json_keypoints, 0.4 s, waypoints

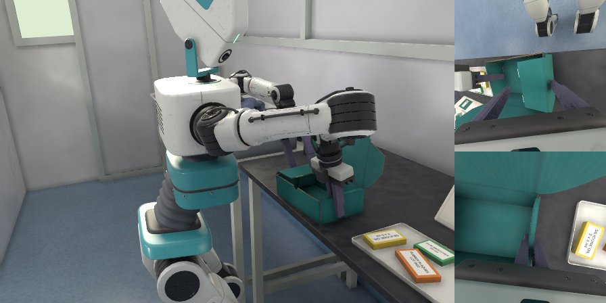R 404 -194 27, 21 4 -98, 16 -99 -1, 8. L 385 1 101, 8 -46 -89, -14 87 -46, 110. Base. Camera -151 -1085 575, 24 92 -32, 96 -27 -5
{"right": {"points": [379.2, -198.2, 144.0, 401.6, -179.6, 26.7, 406.1, -207.7, 26.6]}, "left": {"points": [375.6, 55.5, 206.9, 375.7, 57.4, 70.5, 394.3, -56.2, 130.8]}, "base": [0.0, 0.0, 0.000]}

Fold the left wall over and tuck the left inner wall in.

{"right": {"points": [379.8, -198.1, 142.2, 402.7, -184.0, 24.8, 405.9, -203.8, 24.8]}, "left": {"points": [377.1, 55.9, 206.4, 379.5, 38.0, 80.0, 392.3, -37.8, 120.9]}}
